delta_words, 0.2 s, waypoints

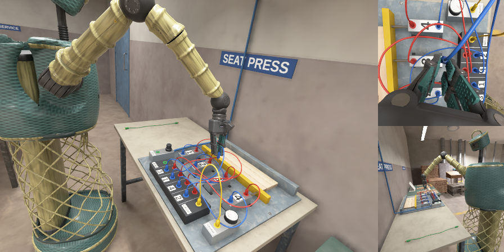R 182 417 753, 8 96 -26, -96 0 -29, 14. Base. Camera 649, 5 38 92, 99 -12 0

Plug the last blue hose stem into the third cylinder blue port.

R right 1 down 55 near 2 tipnear 1 tipright 1 close 14 B500500500
